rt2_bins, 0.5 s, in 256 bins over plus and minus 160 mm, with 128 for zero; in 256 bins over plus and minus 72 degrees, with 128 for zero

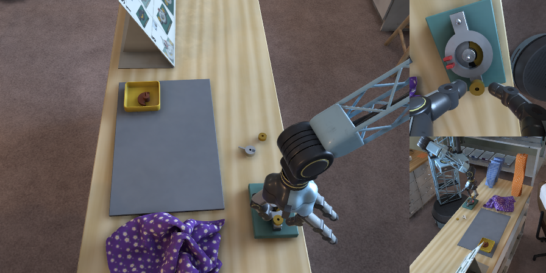R 663 35 72, 0 0 -100, -94 -33 0, 32, tips 0 -29 176, 30 123 158, 0 27 178, -30 124 157. Camera 583 498 952, 33 -51 -80, -83 -56 2

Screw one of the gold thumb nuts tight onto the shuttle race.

0 128 128 128 128 128 128 218 128 133 128 128 128 128 128 123 128 128 128 128
